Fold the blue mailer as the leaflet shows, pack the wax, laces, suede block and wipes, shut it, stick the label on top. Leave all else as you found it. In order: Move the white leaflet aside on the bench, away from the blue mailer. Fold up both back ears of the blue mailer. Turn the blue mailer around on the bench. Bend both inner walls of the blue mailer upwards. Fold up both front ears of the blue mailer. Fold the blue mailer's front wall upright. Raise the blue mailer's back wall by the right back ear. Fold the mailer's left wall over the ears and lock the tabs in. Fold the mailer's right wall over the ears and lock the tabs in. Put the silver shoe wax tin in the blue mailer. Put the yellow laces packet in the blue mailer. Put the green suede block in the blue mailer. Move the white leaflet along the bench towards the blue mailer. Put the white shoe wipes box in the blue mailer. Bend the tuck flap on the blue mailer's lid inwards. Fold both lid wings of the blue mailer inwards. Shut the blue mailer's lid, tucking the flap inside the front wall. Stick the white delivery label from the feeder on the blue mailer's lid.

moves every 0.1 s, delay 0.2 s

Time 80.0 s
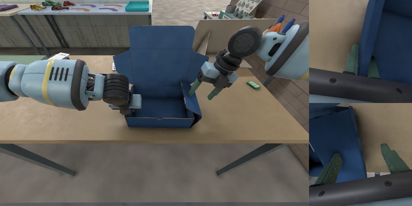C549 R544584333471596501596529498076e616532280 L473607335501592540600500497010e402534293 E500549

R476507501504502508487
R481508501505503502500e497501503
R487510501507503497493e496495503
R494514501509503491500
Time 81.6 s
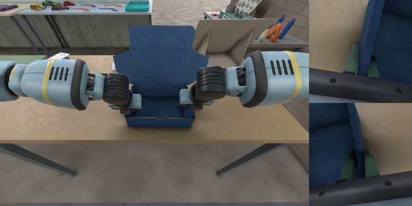C549 R536598334500590543600501498015e607529286 L474606335501592540600500497010e402534294 E500549

R504514501499500499493
R504511501
R504507501499501499494
hold
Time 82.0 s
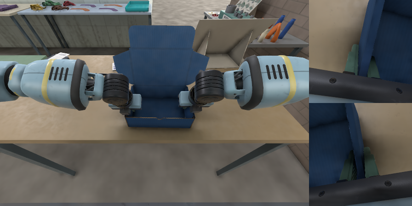C549 R536602334500590543600501498014e607531287 L473606335501592540600500497010e402534293 E500549

hold
R502506501499499499497
hold
R502506501
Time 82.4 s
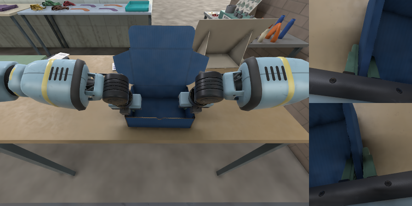C549 R536602334501590543600501497010e607531287 L473606335501592540600500497010e402534293 E500549

hold
hold
hold
R502510501
